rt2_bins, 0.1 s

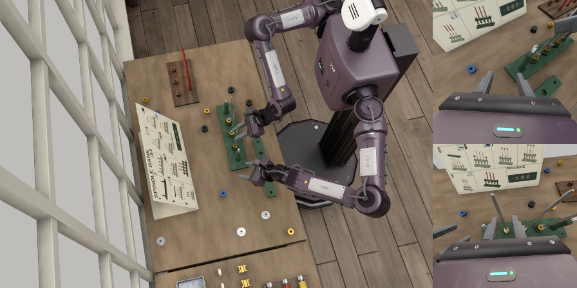R 485 65 161, 72 0 -70, 0 -100 0, 30. L 480 208 95, 55 -46 -70, -64 -77 0, 52. Base. Camera 684 774 1744, -6 -39 -92, -98 20 -2

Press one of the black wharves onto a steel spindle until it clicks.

0 115 124 134 128 126 132 186 128 128 128 128 128 128 135 128 128 128
